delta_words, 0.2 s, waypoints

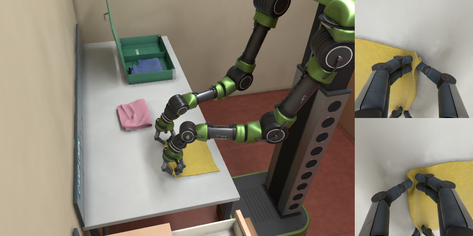R -49 1136 1157, 4 100 1, 98 -5 18, 5, tips 0 -11 142, 12 11 144, -12 11 145. L -8 1137 966, 4 100 1, -95 5 -30, 6, tips 0 13 144, 12 -11 144, -12 -11 144. Base. Camera 1953, 0 65 76, 100 -1 0

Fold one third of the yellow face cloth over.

R right 3 down 4 away 1 tipaway 0 close 2t500502500i500498500m500497499 L right 3 down 4 tipaway 0 close 5t500494498i500502500m500503500 B500500500
